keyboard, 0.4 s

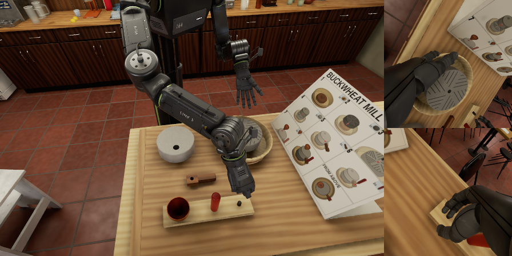R 141 535 270, 8 96 26, 36 21 -91, 21, tips 13 24 103, 20 58 105, 5 58 104, -8 34 55, -17 33 50. L 220 447 589, 0 15 -99, -30 -94 -15, 41, tips 58 -74 73, 29 -123 78, 4 -131 83, -19 -124 79, -41 -103 70. Base. Camera 633, -2 73 69, 100 2 0

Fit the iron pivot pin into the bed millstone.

R> a1 f19 s18 k6 q1 j2 z3 thumb -2 -16 4 index 2 6 1 middle 0 5 2 ring 0 0 2 little -1 0 1 L> d2 w3
